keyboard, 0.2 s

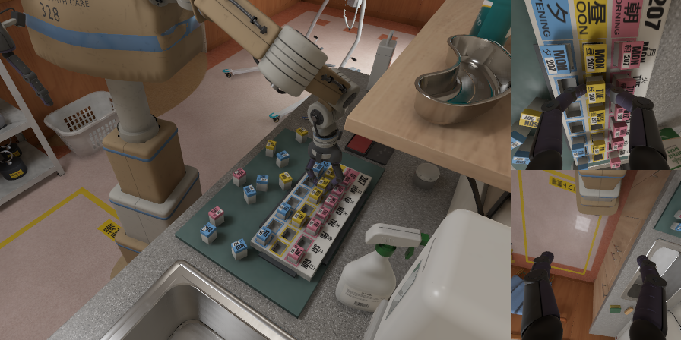R -492 366 600, 0 100 0, 94 0 -35, 126, tips 0 -74 146, 0 74 147. L 200 676 633, 12 99 -8, 81 -14 -56, 21, tips 0 18 145, 0 -19 146. Base. Camera 1640, 1 70 71, 100 -1 0

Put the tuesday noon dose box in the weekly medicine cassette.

L> x15 thumb 0 4 1 index 0 -6 2
